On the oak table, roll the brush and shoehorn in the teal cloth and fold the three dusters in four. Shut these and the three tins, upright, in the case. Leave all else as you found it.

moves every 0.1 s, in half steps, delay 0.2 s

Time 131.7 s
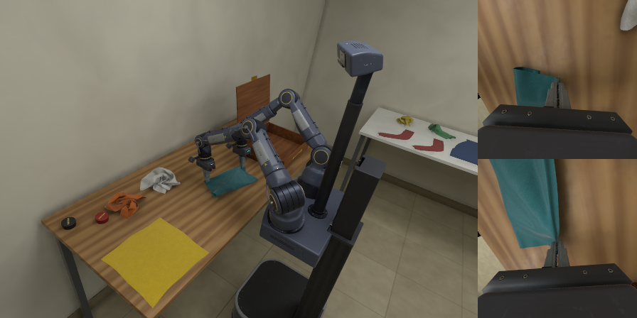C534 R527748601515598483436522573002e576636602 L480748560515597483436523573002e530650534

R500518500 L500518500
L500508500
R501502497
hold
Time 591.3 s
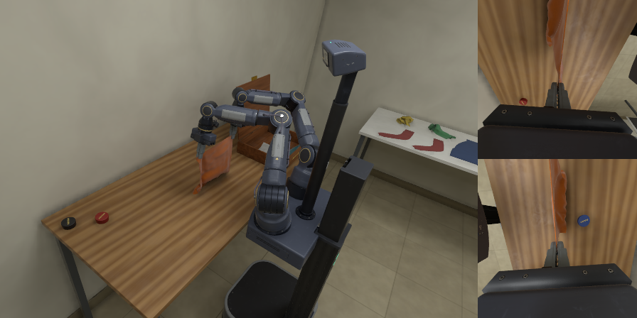C534 R509694586492599489417499555002e588644617 L473694532487597479583500444002e559638532

R527518479 L527518479
R527520479 L527520479
R527518479 L527520479
R527518479 L527520479
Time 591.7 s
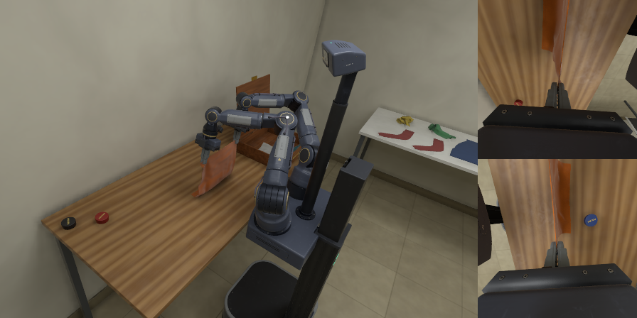C534 R514699583492599489417499555002e592644618 L478698528487597480583500444002e565638531

R528518481e513506506 L527518479
R528518481 L527518479e526510501
R527520482 L526520480
R526520480 L526520480
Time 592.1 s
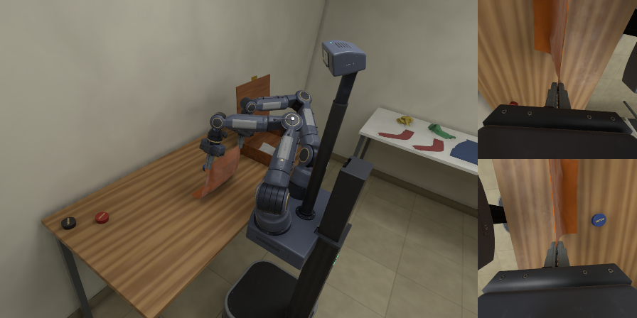C534 R519702579492599489417499555002e595644618 L483702525486597480583500444002e569639531

R524520481 L524520481
R524520481 L526520480
R525520483 L524520481
R527520482 L524520481
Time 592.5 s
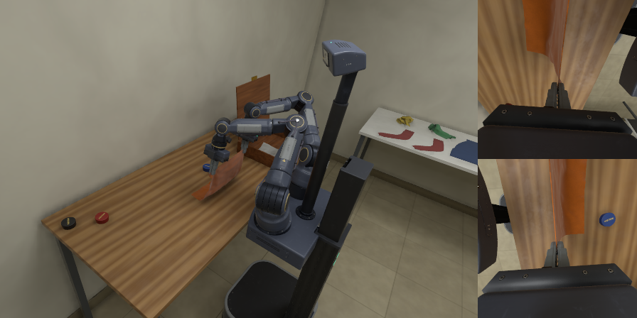C534 R525707576492599489417499555002e598644619 L488707522487597479583500444002e574640530

R526520480 L526522480
R526520480 L526522480e524512498
R526520480 L526520480
R525518483 L524518481
